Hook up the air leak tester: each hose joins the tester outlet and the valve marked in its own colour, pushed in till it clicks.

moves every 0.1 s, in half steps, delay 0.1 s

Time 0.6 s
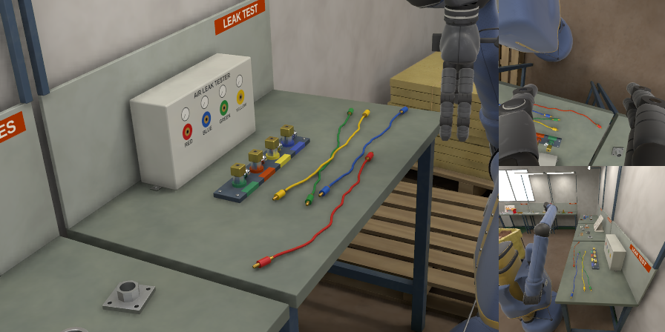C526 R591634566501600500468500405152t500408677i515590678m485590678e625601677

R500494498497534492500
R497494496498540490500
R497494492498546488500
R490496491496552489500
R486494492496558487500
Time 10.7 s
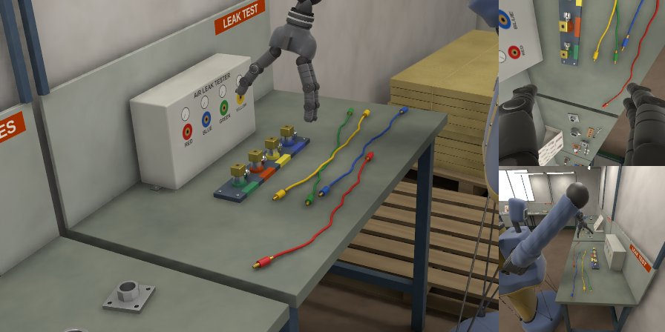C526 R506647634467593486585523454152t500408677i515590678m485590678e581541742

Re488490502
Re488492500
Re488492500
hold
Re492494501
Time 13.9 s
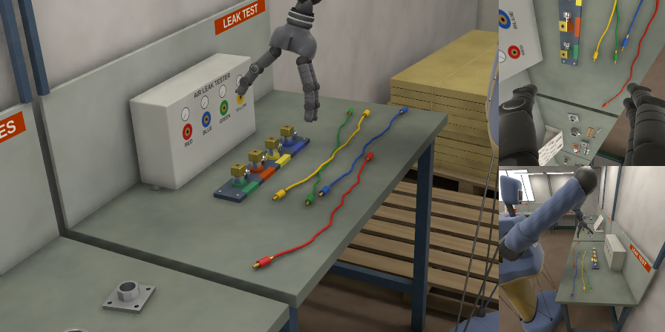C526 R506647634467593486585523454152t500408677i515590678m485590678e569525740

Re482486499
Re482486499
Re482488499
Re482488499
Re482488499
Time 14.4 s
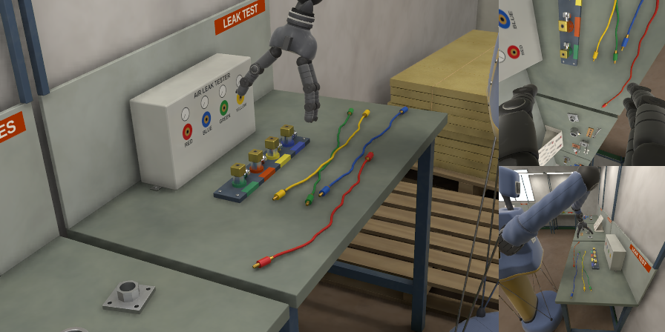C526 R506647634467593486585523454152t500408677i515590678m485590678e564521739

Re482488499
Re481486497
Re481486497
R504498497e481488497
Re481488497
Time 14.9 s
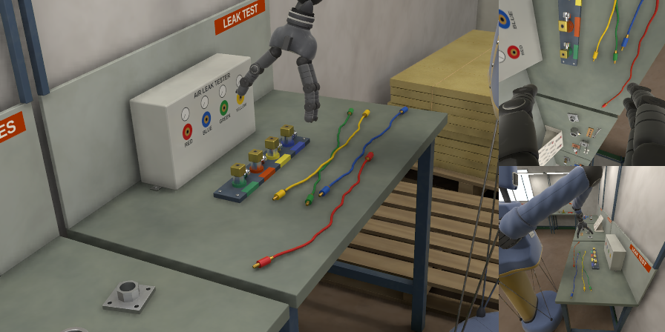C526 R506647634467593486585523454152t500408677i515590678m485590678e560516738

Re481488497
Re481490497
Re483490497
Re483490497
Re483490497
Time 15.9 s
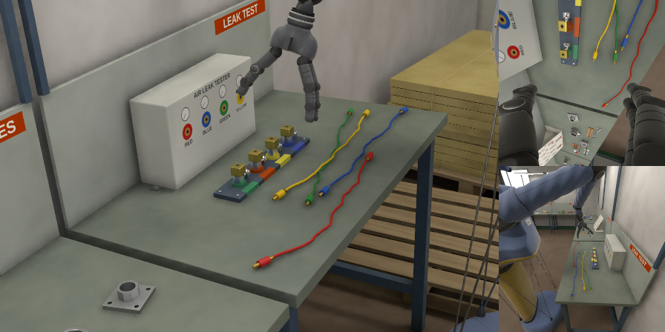C526 R506647634467593486585523454152t500408677i515590678m485590678e551507734

Re486490498
Re485492496
Re487492496
R504496497e489492498
Re489494498
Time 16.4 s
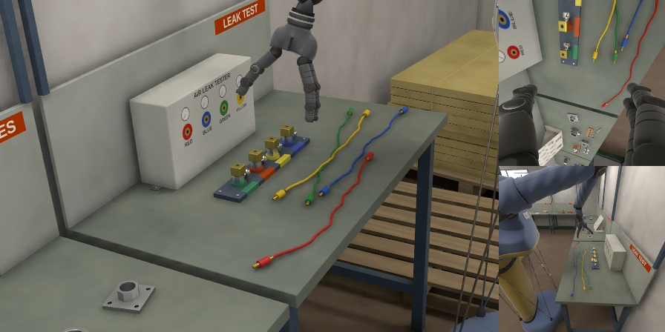C526 R506647634467593486585523454152t500408677i515590678m485590678e548504733

Re489494498
Re489494498
Re490496500
Re492496499
Re494498499
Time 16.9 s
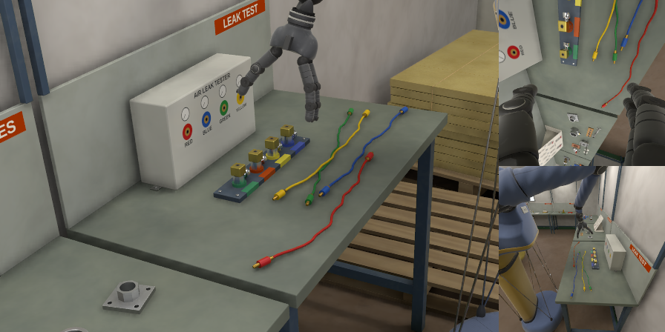C526 R506647634467593486585523453152t500408677i515590678m485590678e545501731

Re494498501
R502496498e494498501
Re496498501
Re496500501
hold
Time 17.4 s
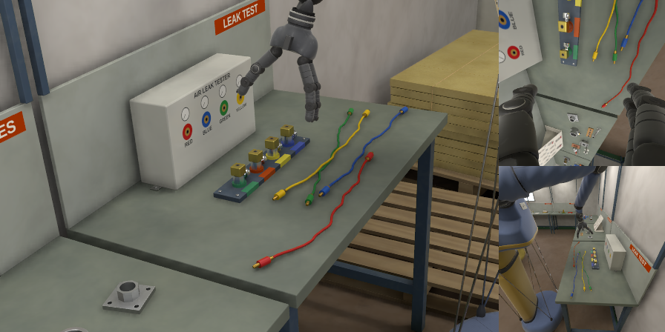C526 R506647634467593486585523454152t500408677i515590678m485590678e544500731

hold
R504498497e498502502
hold
hold
hold
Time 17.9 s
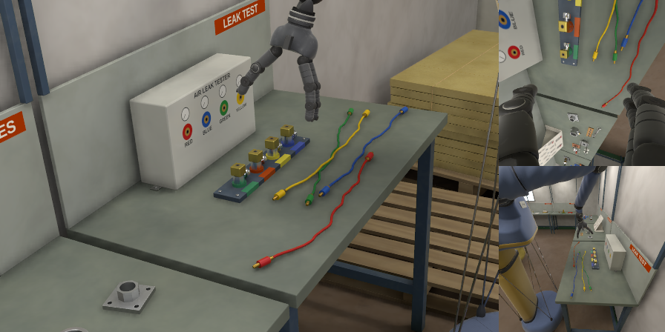C526 R506647634467593486585523453152t500408677i515590678m485590678e543499730

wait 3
R502496500 B500501500
R504498499 B500502500
R504498499 B501502500
R504498501 B501503500
R505498505 B501504499
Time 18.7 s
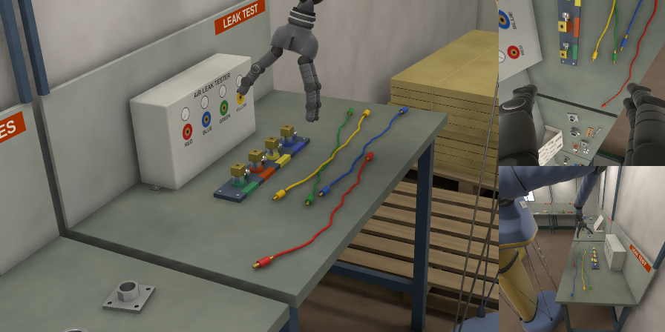C526 R506647634467593486585523454152t500408677i515590678m485590678e543499730

R505498505 B501504499
R507496505 B501505500
R507496507 B501506500
R507498507 B501506499
R507498507 B501507499
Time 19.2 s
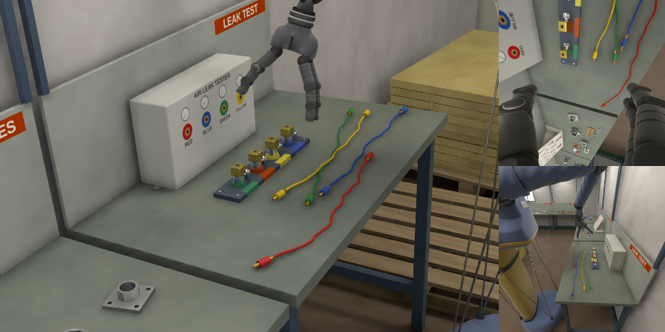C526 R506647634467593486585523453152t500408677i515590678m485590678e542499730

R508498509 B501508499
R508498509 B501508499
R510498510 B502508500
R510498512500498500500 B502509500
R510498512 B502510499
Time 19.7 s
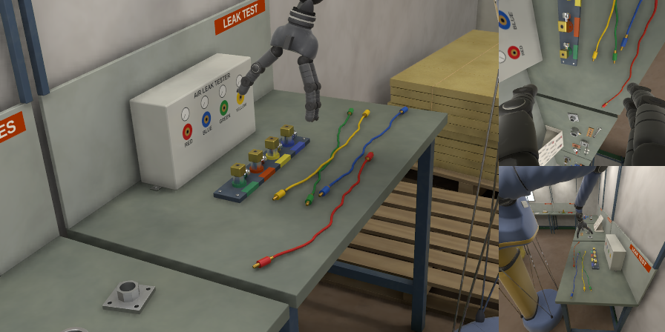C526 R506647634467593486585523453152t500408677i515590678m485590678e542499730

R510498512e504494511 B502510499
R511498514e504494511 B502511499
R511498514e503502520 B502512499
R513498516e504506524 B502512499
R513498516e506500521 B502512499
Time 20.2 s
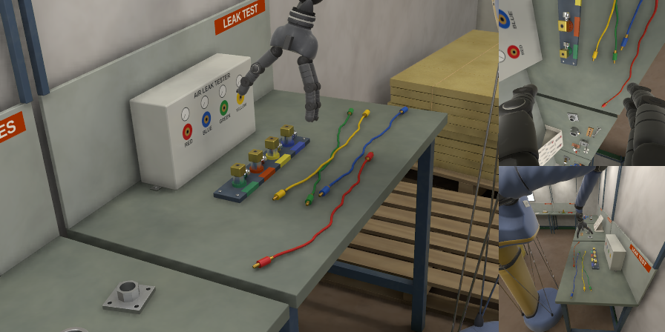C526 R506647633467593486585523453152t500408677i515590678m485590678e541497729

R513498518 B503513499
R511496518 B503514498
R513498518 B503514498
R515498518502498500500 B503514499
R514498520 B503514499
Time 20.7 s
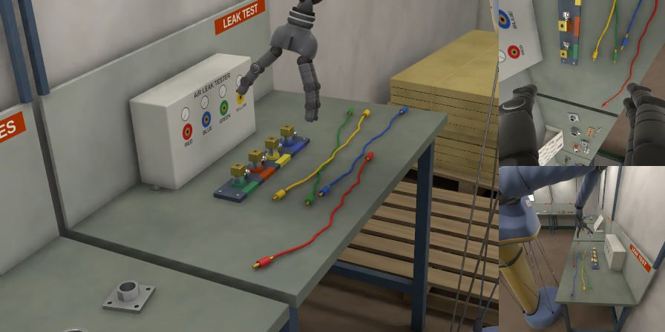C526 R506647633467593486585523453152t500408677i515590678m485590678e540497728

R514498520 B502515499
R516498520 B502516499
R516498520 B503516498
R514498522e511496529 B503516498
R516498522500498498500e511498531 B503516499
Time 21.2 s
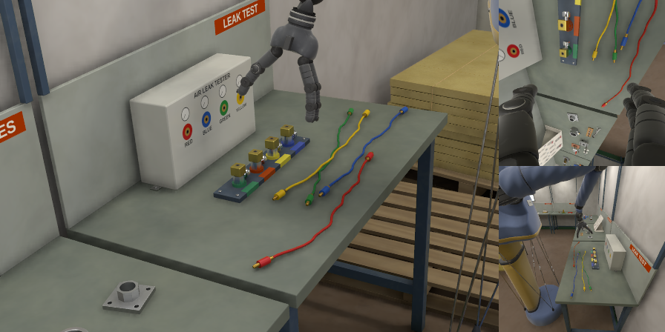C526 R506647633467593486585524454152t500408677i515590678m485590678e538496727

R516498522e511500531 B503516499
R516498524e511502531 B504516498
R516498524e511502531 B503517498
R516498524e511502531 B503517499
R516498522e513502530 B503517499
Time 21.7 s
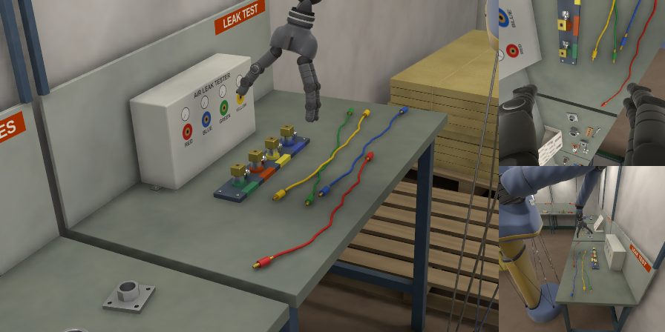C526 R506647633467593486586523454152t500408677i515590678m485590678e538495727

R516498524500498500500e515500530 B504517498
R516498524 B503517498
R516498524 B503517499
R516498524 B503517499
R516496524 B504517498
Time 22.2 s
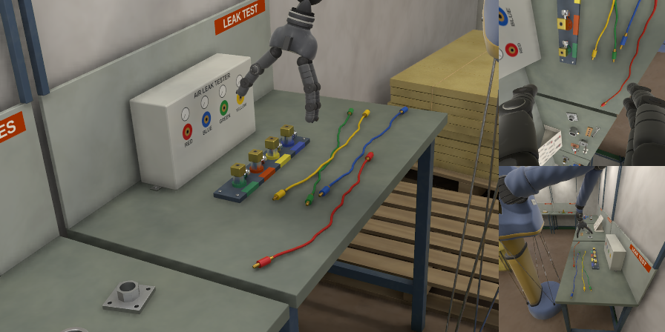C526 R506647632467593485586523454152t500408677i515590678m485590678e538495726

R516498524 B504517498
R516498522500498500500 B503517498
R516498524e517500530 B503517498
R516496524 B503517499
R516498522 B503517499
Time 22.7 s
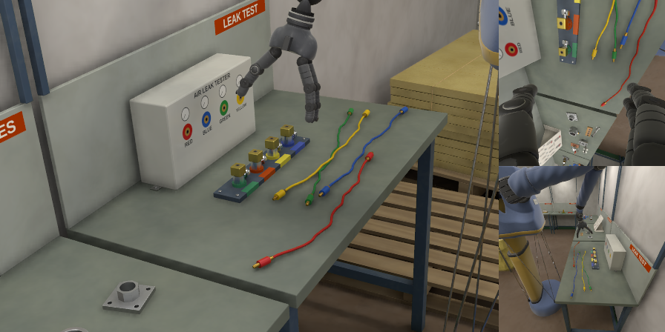C526 R506647632467593485586523454152t500408677i515590678m485590678e539494726

R516500522 B503517498
R516498522 B503517498
R514496522 B503516499
R514498522502498500500 B503515499
R516498522e519500527 B503516499
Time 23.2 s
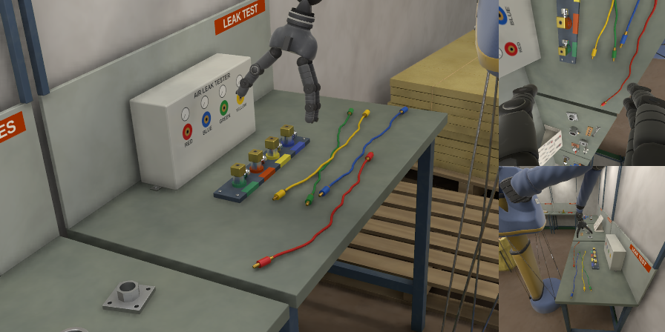C526 R506647631467593485586523454152t500408677i515590678m485590678e540495725

R516498522e518500525 B503516498
R513498518500500500500e521502529 B503515498
R514498520e523504531 B503515499
R514498520e524504532 B503514499
R513498518e521504529 B503514499
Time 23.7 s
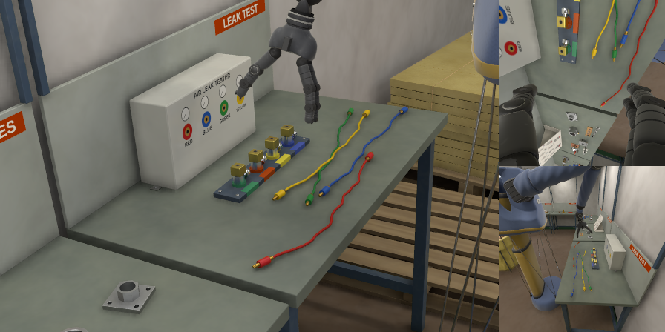C526 R506647631467593486586523454152t500408677i515590678m485590678e541494725

R513498518e521504529 B502513499
R513498516500498500500e520504525 B502513499
R513496516 B503513499
R511498514 B503512498
R511498514 B502512498
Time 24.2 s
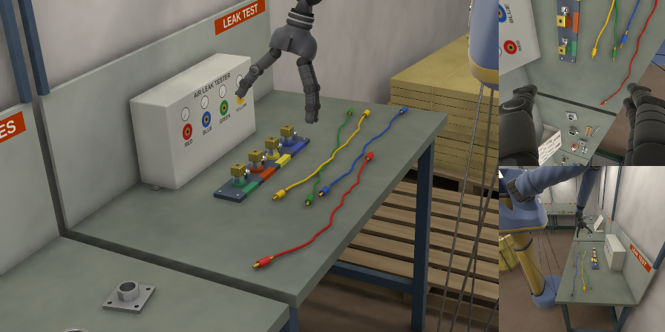C526 R506647630467593485586523455152t500408677i515590678m485590678e543494724

R511498516 B502511499
R511496514 B502510500
R510498512 B502510499
R510498510 B502510499
R510498509 B502509499
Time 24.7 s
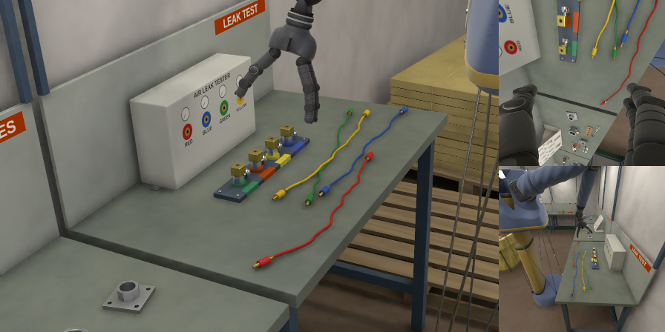C526 R505647631467593485586523454152t500408677i515590678m485590678e546495725

R508498509 B501508499
R508498511 B501508499
R510496509 B501507500
R507496505 B501507500
R505498505502498500500e510498509 B501506499
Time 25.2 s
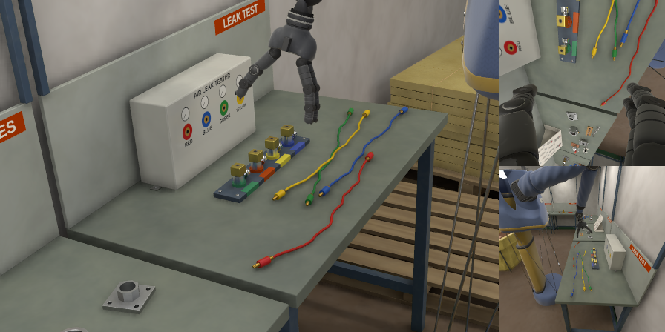C526 R505647630467593485586523454152t500408677i515590678m485590678e548495725

R505498505e509498507 B501505499
R505498503500500500500e512502512 B501504500
R507498503 B501504500
R505498503 B501503499
R504498501 B501503499
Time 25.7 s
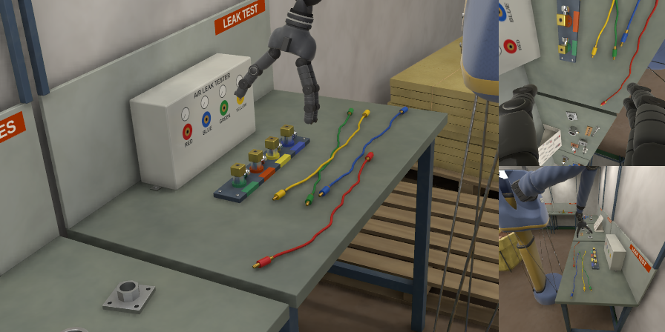C526 R505647630467593485586523454152t500408677i515590678m485590678e548495723

hold
R502498498
hold
hold
hold
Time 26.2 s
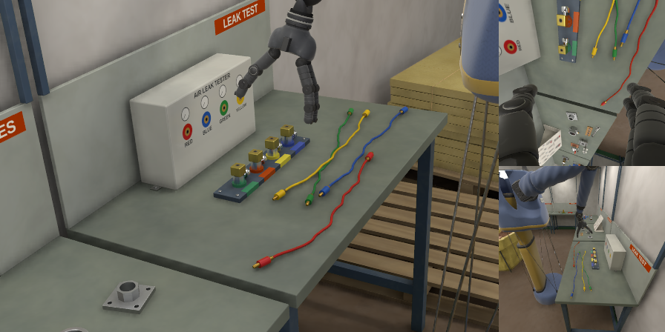C526 R505647630467593485586523454152t500408677i515590678m485590678e549495724

hold
hold
hold
hold
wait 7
R498500502t500507500i500493500m500493500e510514512
